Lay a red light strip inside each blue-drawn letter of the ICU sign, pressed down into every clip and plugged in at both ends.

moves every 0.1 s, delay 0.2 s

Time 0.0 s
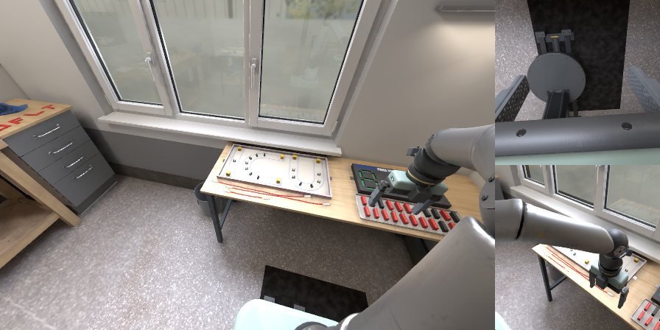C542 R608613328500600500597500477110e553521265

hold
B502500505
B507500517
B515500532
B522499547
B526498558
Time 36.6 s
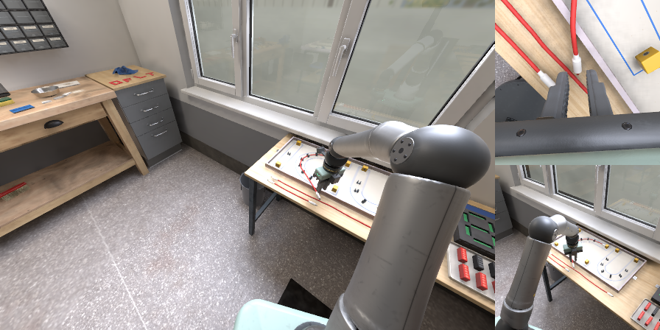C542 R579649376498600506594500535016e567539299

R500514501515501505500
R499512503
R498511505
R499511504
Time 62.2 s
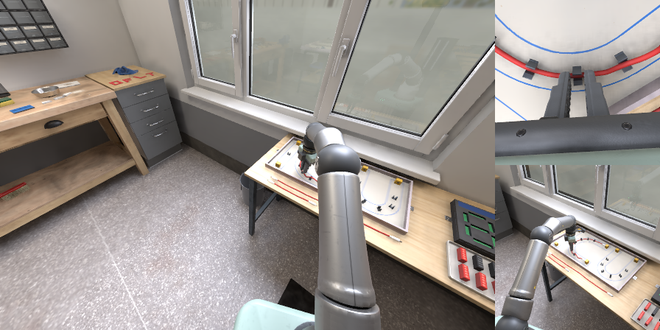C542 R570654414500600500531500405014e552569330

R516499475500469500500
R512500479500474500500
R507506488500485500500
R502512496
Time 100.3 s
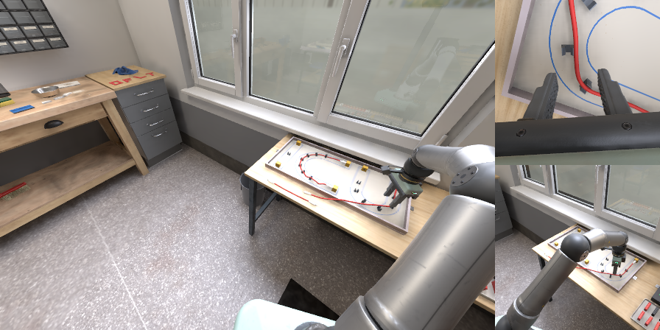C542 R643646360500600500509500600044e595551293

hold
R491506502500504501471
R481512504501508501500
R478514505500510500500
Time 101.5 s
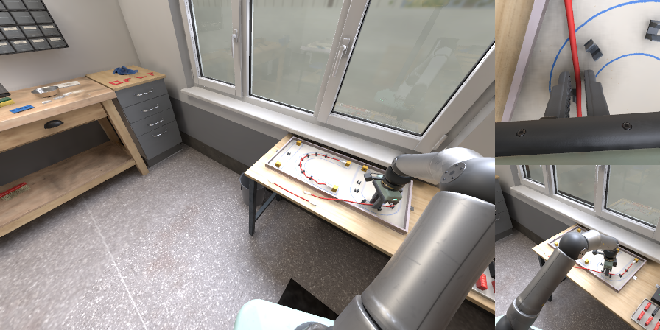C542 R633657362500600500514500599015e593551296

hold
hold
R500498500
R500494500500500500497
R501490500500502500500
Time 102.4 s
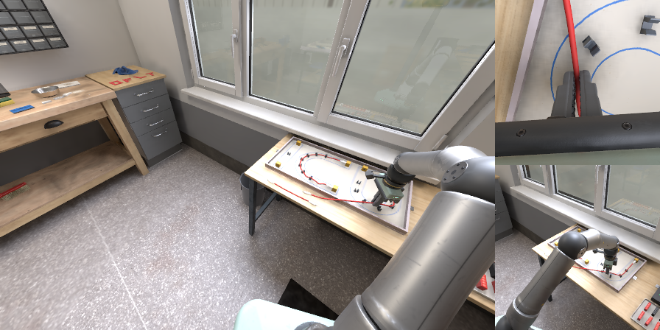C542 R633654362499600501521499598005e592550295

R500503498500512501500
R500505500500505500500
hold
hold
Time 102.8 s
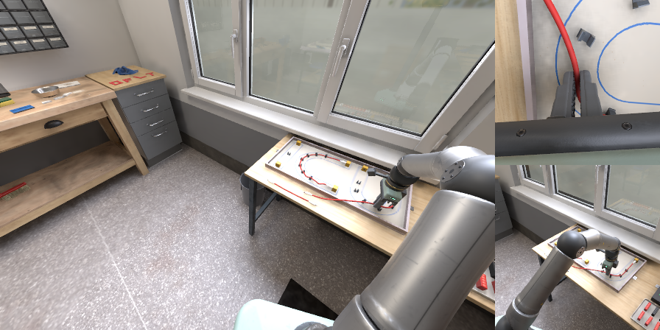C542 R634655360497600501547500588005e591550296

hold
hold
R500506500
R499511500500501500500
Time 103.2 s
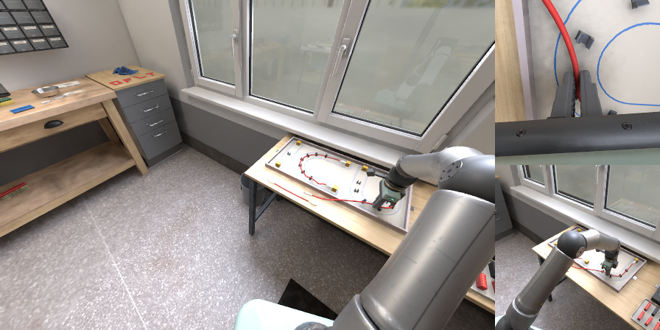C542 R633656360498600502548500588005e591550296

R500508500500500500500
R501502499500498500510
hold
hold
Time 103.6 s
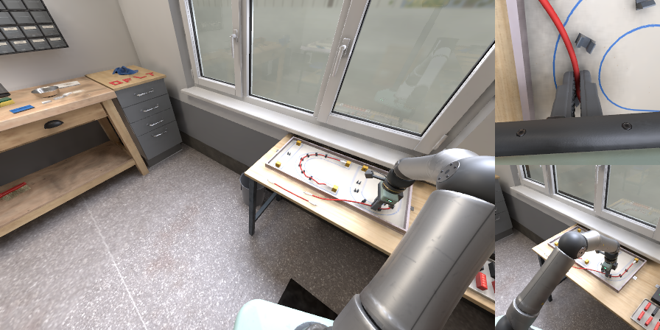C542 R633659360498600501548500588005e592551297

hold
R500498500
R500488500
R499477500500499500528
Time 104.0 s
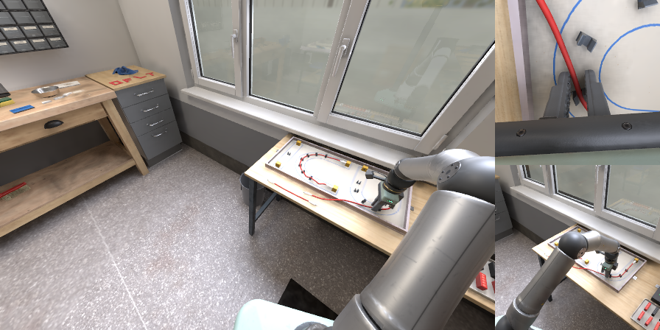C542 R634659360497600501547500588015e592551297

R492476502500493499500
R485482504499487499500
R483486503499486499500
R487488502500489499500
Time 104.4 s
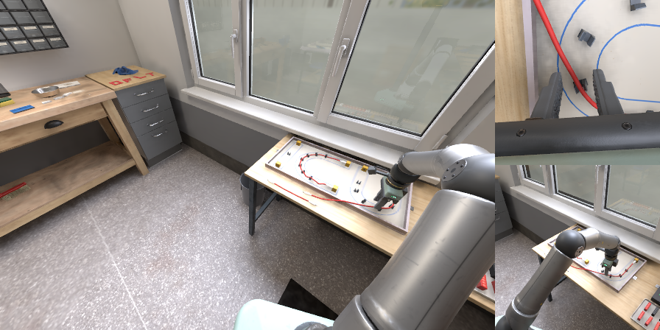C542 R632651361498600502543499590044e589548295

R493493502500494499500
hold
hold
R500500499
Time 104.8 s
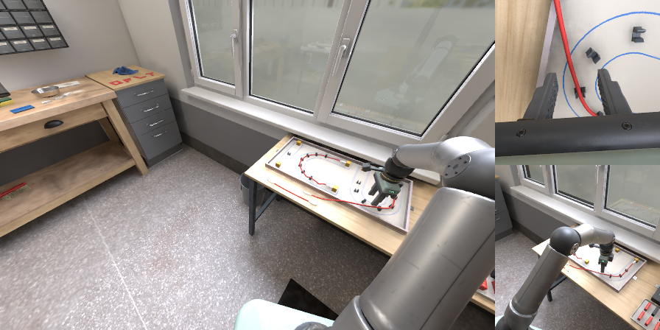C542 R627646362500600501528499596043e586544293

R497500500500499500471
R486503500500497500500
R474507501500496500500
R470508501500495500500
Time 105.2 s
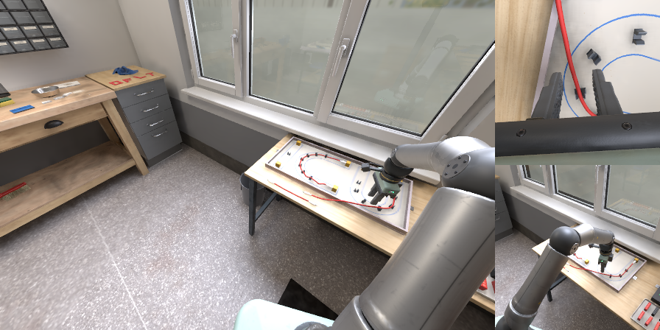C542 R625647362500600500527500596017e586544293

R473508501500495500500
R484513501
R494517501
R500513499
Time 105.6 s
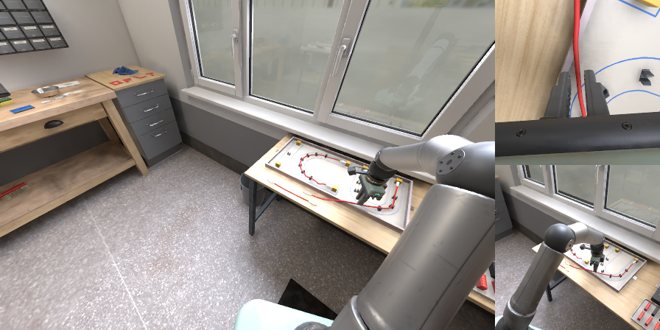C542 R614650362500600501520499598014e582542293

R500504500500500500492
R500500500
hold
hold
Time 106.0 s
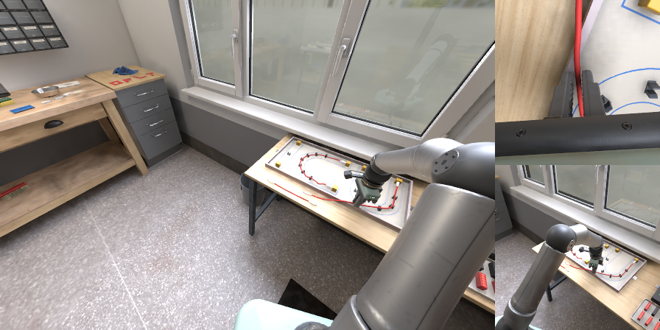C542 R613655362500600500520500598006e582543295

hold
R500497500500500500497
R501495501500502500500
R503496504499511500500
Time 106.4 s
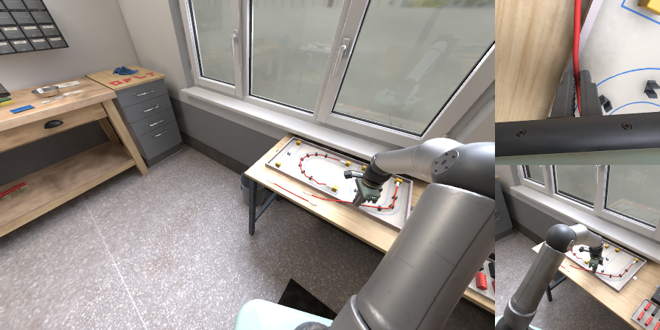C542 R613654362500600500520500598005e582543295

R506499508499521500507
R507501510500525500500
R507500509500526500500
R507500510499526500500
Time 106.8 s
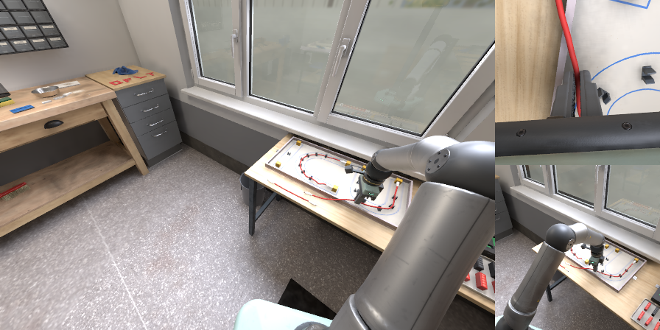C542 R615653364500600499541501591006e582544297

R508501510499526499500
R507501509499526499500
R507500509500526499500
R507500510500526500500
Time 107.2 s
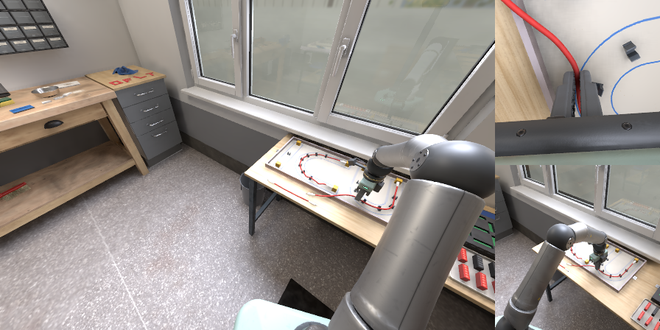C542 R618653369500600499573501568006e580547302

R507500510500526500500
R507500509499525499500
R507501509499525499500
R507500509500524499500
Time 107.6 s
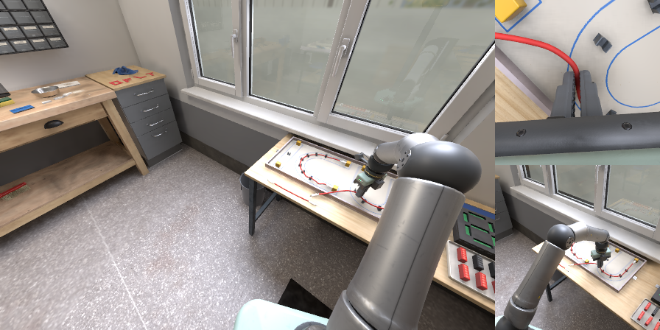C542 R621653373500600498594501533006e579550306

R506501508500522500500
R504503505500513500500
R501506502500505500500
hold
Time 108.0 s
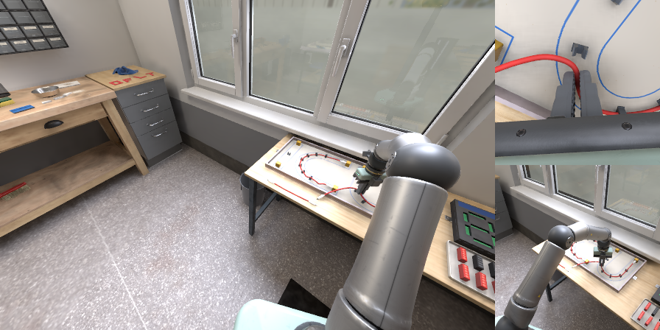C542 R624654377500600497600500500006e579554311

hold
hold
hold
R500508501
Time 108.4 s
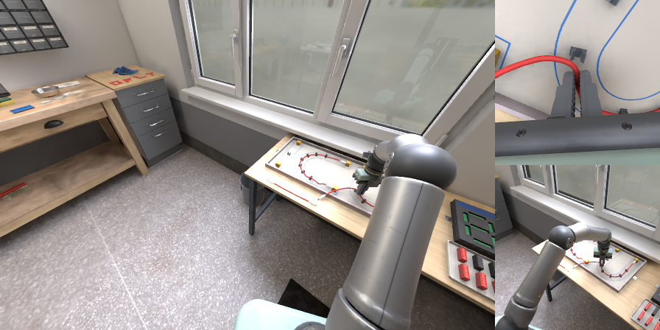C542 R624655377500600497600500498006e579555312

R500514501500501500500e499507506
R500510500500500500500
R500503499500498500510
hold
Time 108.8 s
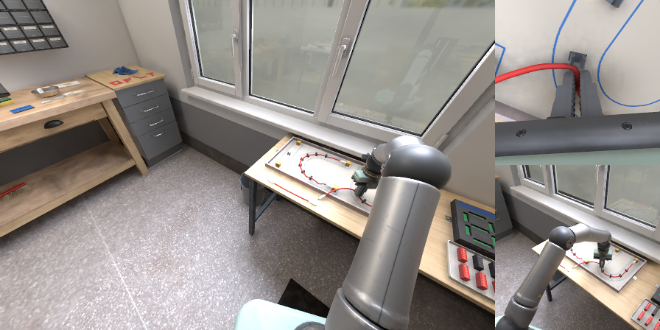C542 R624658377500600497600500497006e579557313

hold
hold
R500498500
R500490500
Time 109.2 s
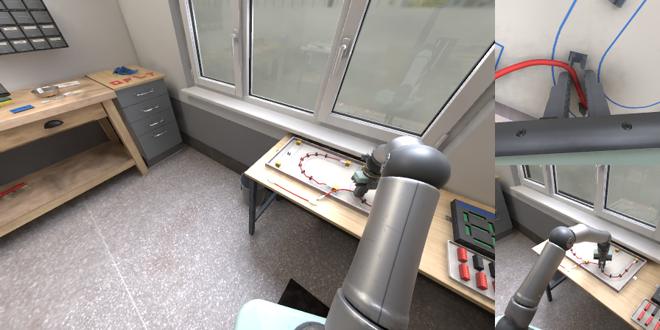C542 R624659377500600497600500499016e579557313

R500481500500500500512
R500479500
R500483500
R500491500
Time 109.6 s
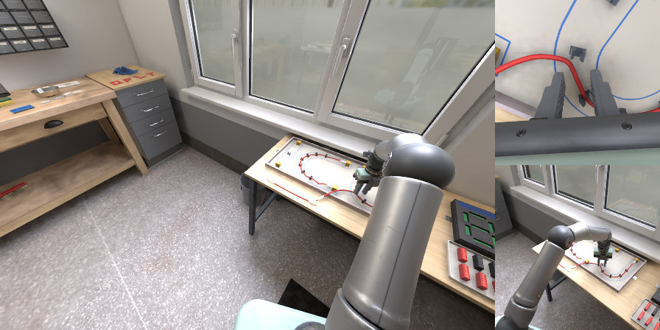C542 R624653377500600498600500499028e578555312

R500497500
hold
hold
R490493499500486501496
R480487499500470503500
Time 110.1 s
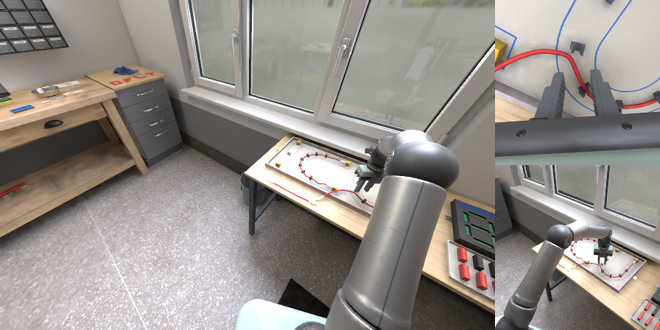C542 R624650377500600497600500499028e577553311

R475489499500461504500
R473495499500457505500
R472498498500455505500
R472499499501455505500
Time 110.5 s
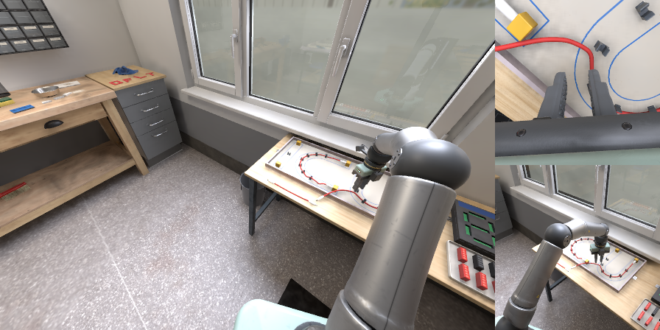C542 R617646376497600497593504536024e577550307

R472501499502455506500
R472501498502454506500
R473501498503455506500
R472501499503455506500
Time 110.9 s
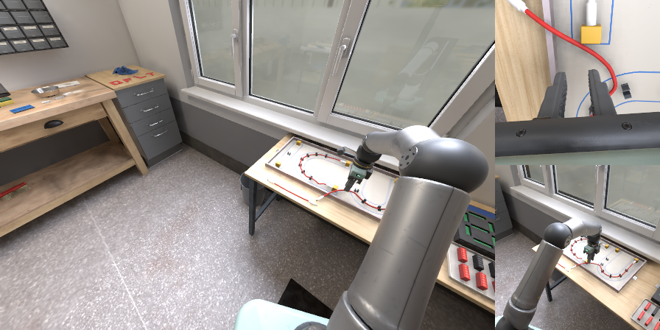C542 R604645376492600495547509588024e578547304

R472501499504455507500
R471502499504458507500
R474506498503470505500
R477509499502482503500
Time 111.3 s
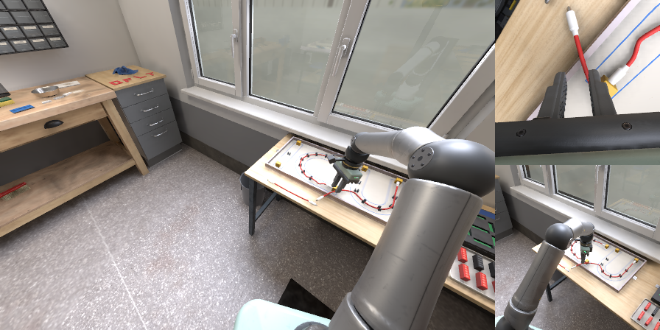C542 R592646375487599492479505598024e580547302

R487506499501492501500
R496502500
hold
hold
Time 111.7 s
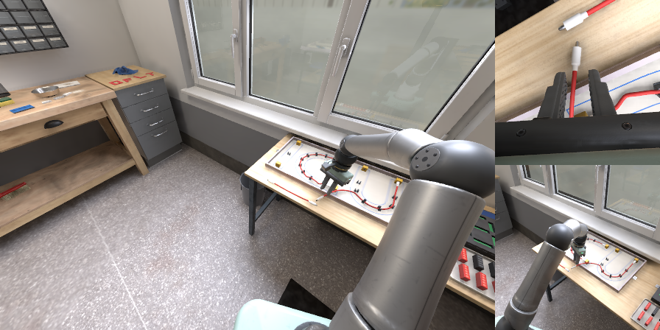C542 R583649374485598491449500586024e580547302

R496505497503506493500
R493509494507511487500
R492507493507512486500
R495507494506510488500
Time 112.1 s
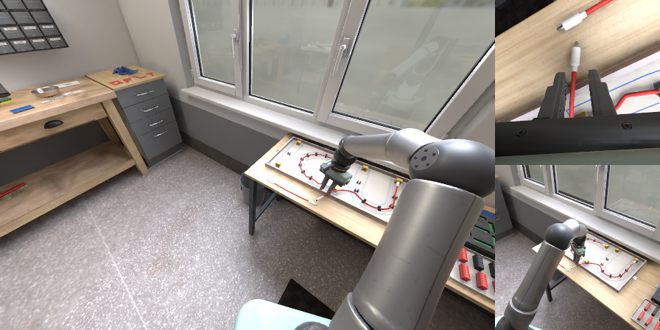C542 R582650374489599493452501588024e578545301

R496510497504505493500
R500514499
R501516500
R501514501
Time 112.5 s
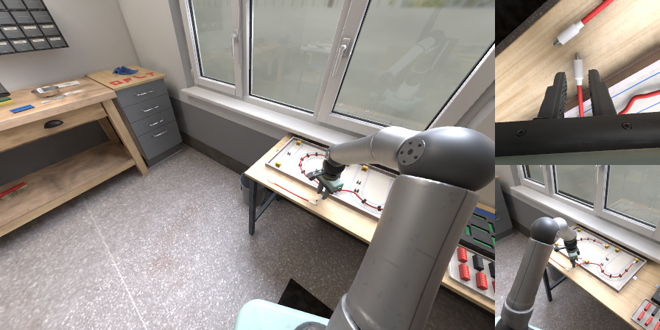C542 R579653372506600503465499593024e569539299

R501508500
R500503500500501500476
R500500500
hold
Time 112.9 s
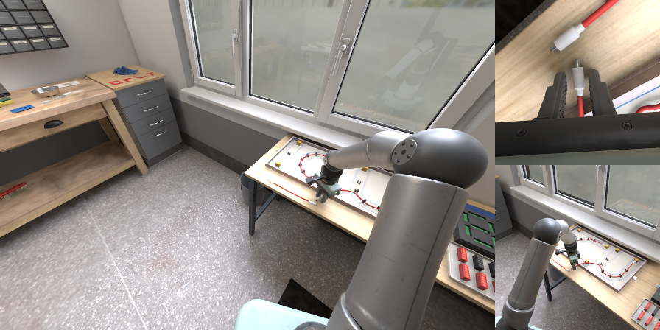C542 R580659372506600503465500593024e570542302

hold
hold
hold
R500488500
R500476501
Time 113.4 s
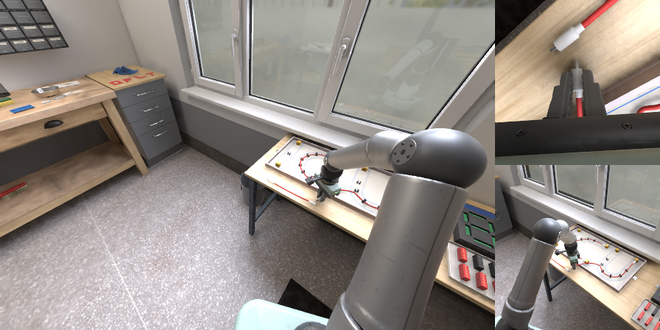C542 R580659372506600503465500594011e570542302

R504469505501505500500
R509469513502512499500
R516478524503522499500
R521491533505531500500
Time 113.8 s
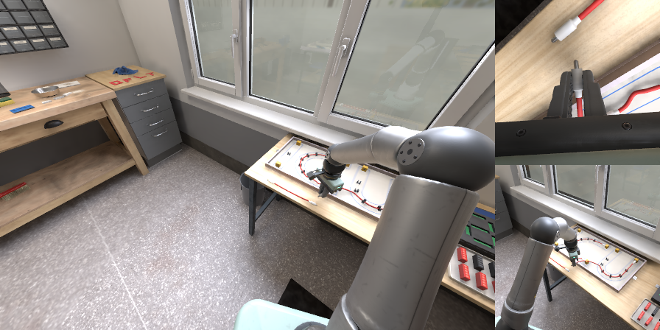C542 R580651373506600503468499595011e568539298

R524499537507535500500
R524500537508535500500
R525501535508535500500
R526502533508535501500
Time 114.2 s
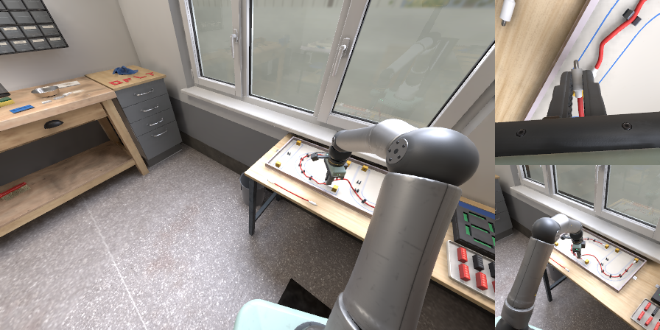C542 R589645386508599507511492599011e568543304

R527502530508534502500
R528502525509534502500
R529503520509535502500
R530503517509535503500
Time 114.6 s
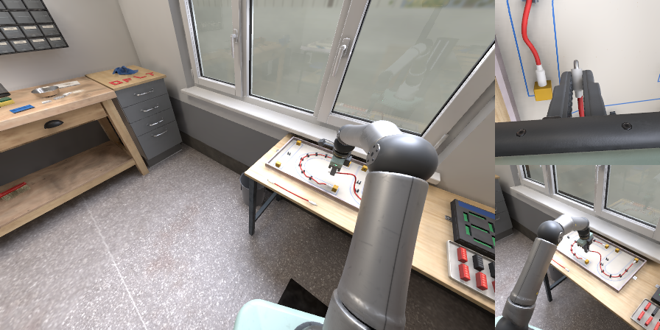C542 R600645401512598513560482578011e568552314

R531504512510534504500
R533504508510534504500
R534505504510534505500
R535507500510533505500
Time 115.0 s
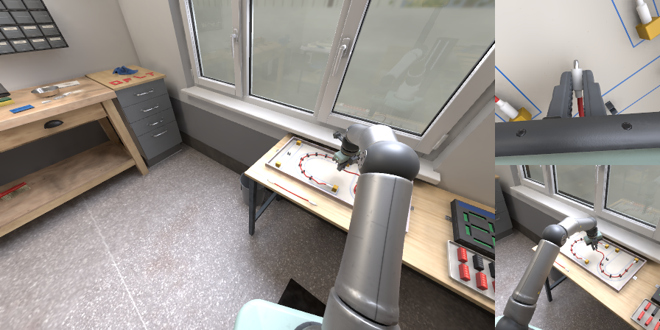C542 R614647408516597519592478533011e570559319

R536506498511533505500
R536506498511533506500
R536509499511532507500
R535513502511530507500
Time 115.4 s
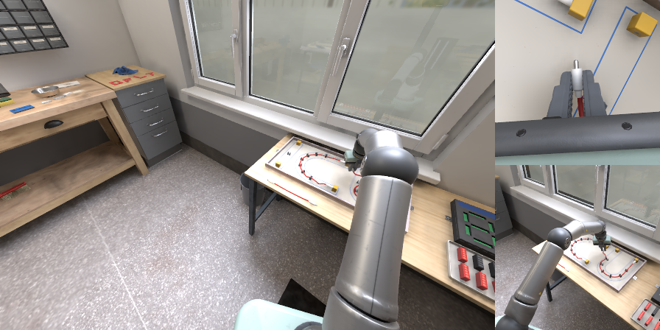C542 R629649409520595525597485480011e574564320

R528516507507520504500
R517517510503508501500
R507512507501502500500
hold
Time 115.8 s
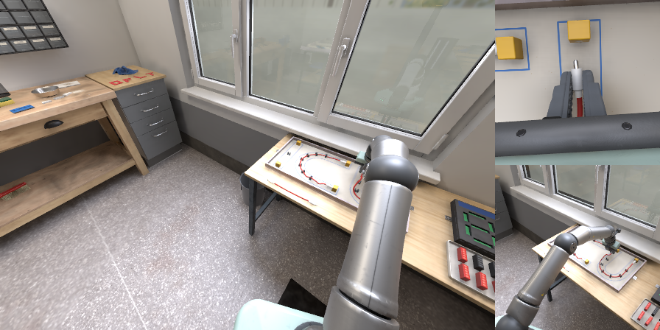C542 R644654410522593529580500440011e581573323

hold
hold
R502499500
R503498501501500499500
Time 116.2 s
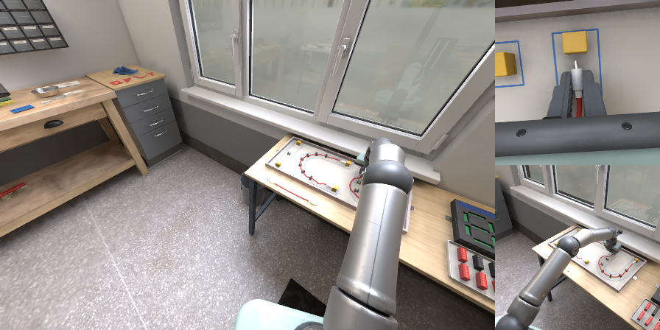C542 R646657412523593530579500439011e582577324

R503499502
R502500503
R503501503
R503500503
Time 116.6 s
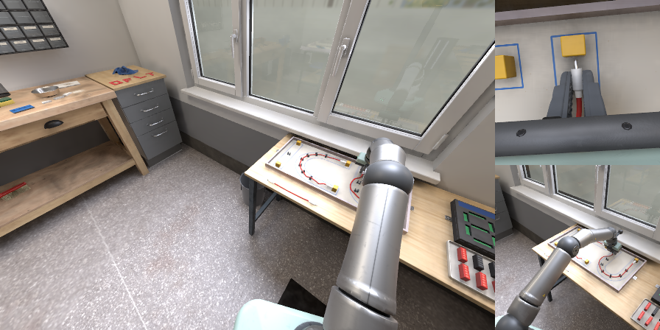C542 R647657412524592531579500439011e582577324

R504499505
R506499507501500499500
R508500510502500499500
R509500511503500498500
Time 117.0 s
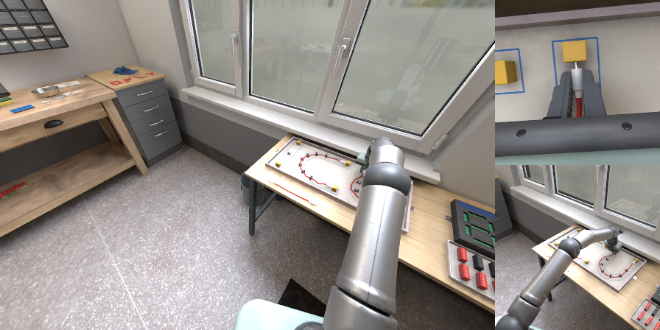C542 R648657414523593530579500439011e583580325

R507500508
hold
hold
R504499504502500498500
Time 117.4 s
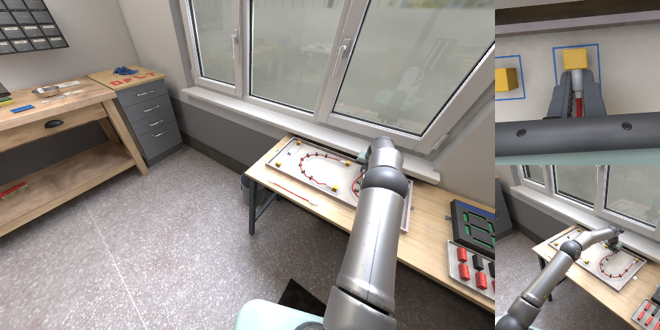C542 R649657415523593530579500439011e585583326

R501499501501500499510
R501499500
hold
R499500500
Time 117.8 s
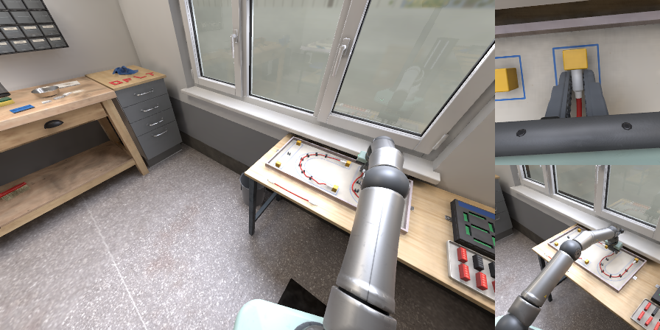C542 R649657415523592530579500439021e584582325

R499498500500500500500
R497487496
R493476491499499500523
R487469484496494500500
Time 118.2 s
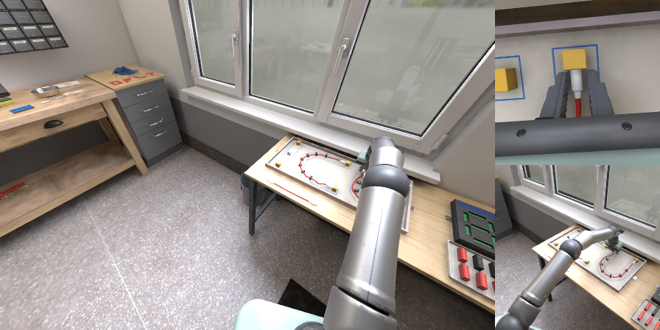C542 R649657415523592531579500439021e584581325

R482471476491488501500
R474482463487481503500
R467497453483474504500e490466482
R464504449483471505500e490469482
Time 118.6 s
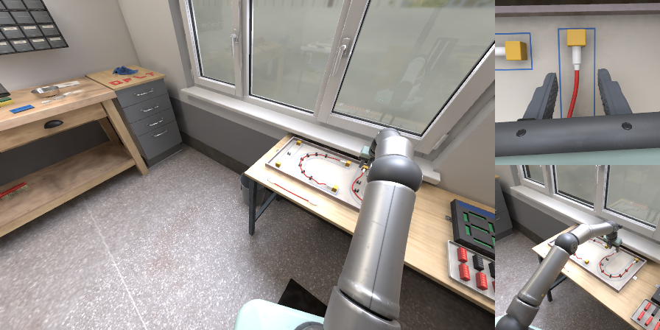C542 R643645408520594527585497447044e581568320

R463506450484471507500
R470506457487476507500
R477505469490482506500
R488503483494490504500
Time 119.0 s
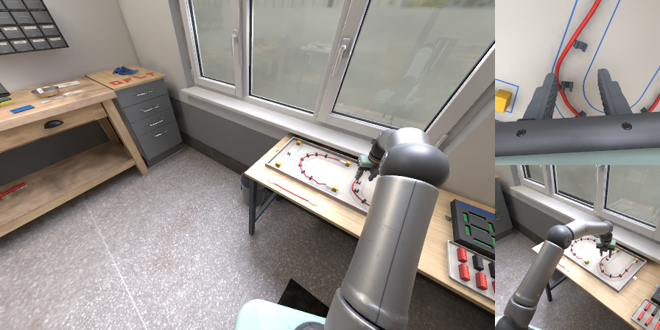C542 R628645386506599509599495487044e577554312

hold
hold
hold
R500506510500512500471
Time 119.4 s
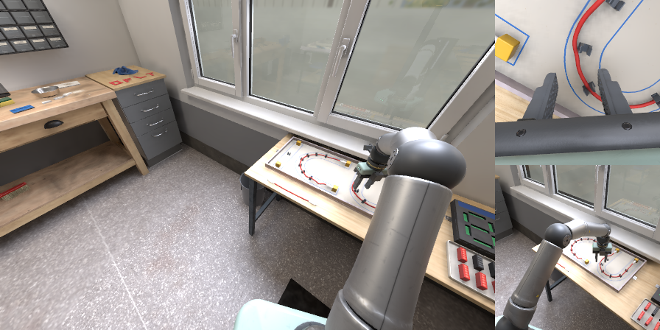C542 R622646378500600500600500504044e576551309

R500512521500524500500
R500515524499527500500
R501513520500524499500
R500514512500514499500
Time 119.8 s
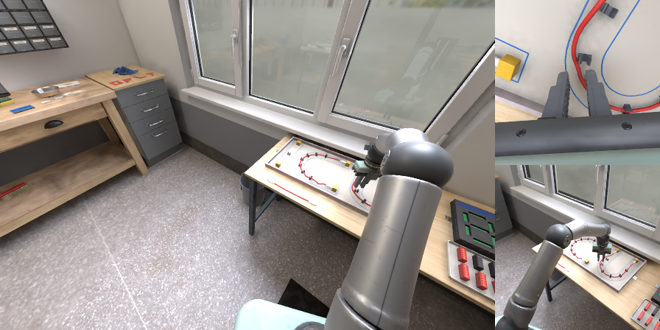C542 R622649383500600500599501486015e576555313

R499516504
R500516501
R500515500
R500508500
